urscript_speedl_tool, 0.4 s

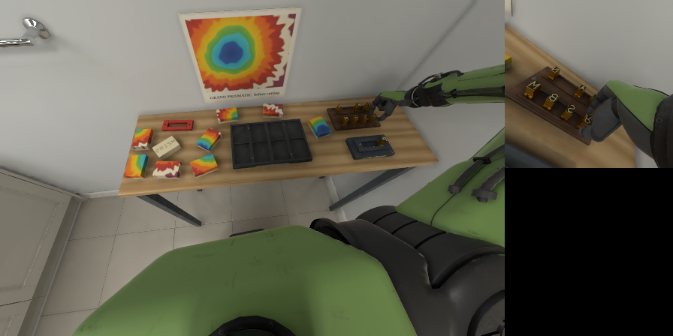R 489 501 494, 0 100 0, -12 0 99, 17, tips 16 25 124, 15 70 125, 7 44 74, -10 40 66. Base. Head -11 63. Camera 541, 0 89 46, 100 0 0

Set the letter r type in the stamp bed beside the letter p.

speedl(in_tool([0.000, 0.000, 0.000, 0.00, 0.00, 0.00]), a=5)
rq_move(233)
set_thumb([-0.002, 0.015, 0.000])
set_index([0.001, -0.019, 0.000])
set_middle([0.000, 0.000, 0.000])
set_ring([0.000, 0.000, 0.000])
set_base([0.000, 0.000, 0.000])
set_head([0.00, 0.00])
